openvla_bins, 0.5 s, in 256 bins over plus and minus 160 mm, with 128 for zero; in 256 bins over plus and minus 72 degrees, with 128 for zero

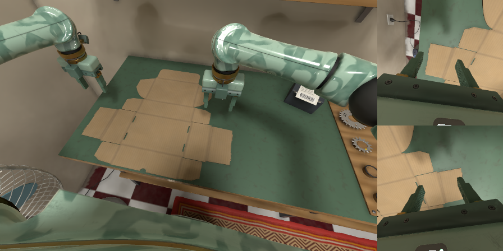R 100 -68 530, 3 56 83, 98 15 -14, 71. L -347 -143 583, -3 55 84, 98 19 -9, 70. Base. Head 12 57. Camera 529, 0 -55 -83

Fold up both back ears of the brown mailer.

132 142 181 128 128 128 0 157 146 180 128 128 129 57 128 128 128 128 128
